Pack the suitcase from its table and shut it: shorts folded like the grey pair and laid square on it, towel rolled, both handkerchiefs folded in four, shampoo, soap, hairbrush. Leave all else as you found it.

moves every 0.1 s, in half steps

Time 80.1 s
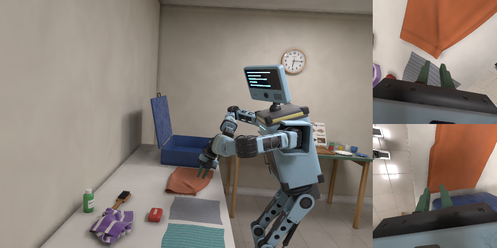C509 R564639718468595497408468478025e601558788 L531639626466594499592534517025e577573555

R499464494504474486500 L502462508503480485500
R497464493504476486500e498462489 L501466510506480484500
R497466491507476486500 L501468510506480484500
R498470489507474486500 L499470512504480486500
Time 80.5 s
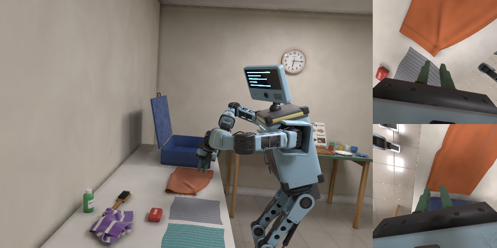C509 R563631716479598497411479459025e601550786 L531631628477597497592523532025e575570558

R495474489504474486500 L498472513503480485500e488482521
R492476490504476486500 L499474516504480483500e487482523
R492480490506476487500 L498478518506480484500
R492482487506476487500 L496482517504480486500
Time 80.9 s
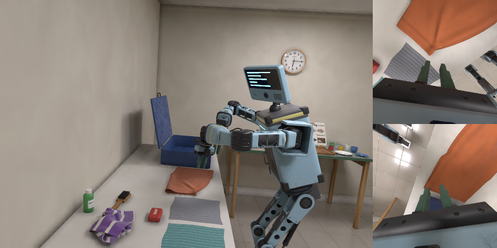C509 R562626714489599497419490442025e598547783 L531626632489599498588511547025e572567563

R487486487504476486500 L493486517504480486500
R486492488504476486500 L495490518503482485500
R489496491505480489500 L494496516503484488500
R491498492503486492500 L494498513503488492500
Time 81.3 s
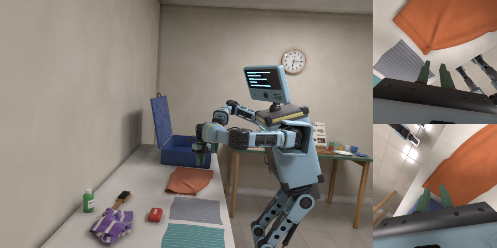C509 R559624712499600500429499429025e594546778 L529624635499600500581501558025e570567568

R496500495501492496500
L501498503501500498500
hold
L500500500500500500500
B501500500
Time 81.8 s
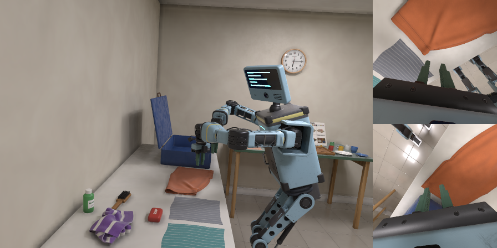C509 R559624711500600500431500428025e593546777 L529624636500600500581500559025e569567569

B508503500
B521507499
B536511499
B547514499
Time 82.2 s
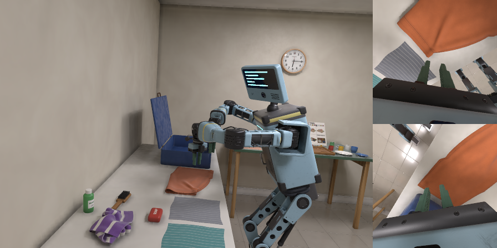C509 R552624710499600500431499428025e585546775 L522623634499600500581501559025e561567567

B553516499
B554517498
B549516498
B540513499
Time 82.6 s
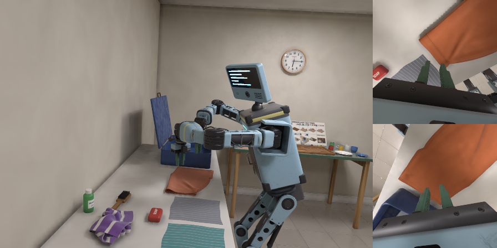C509 R527624704500600500430500428025e562546770 L497624629500600500581500558025e537567562

B528509499
B514504499
hold
hold
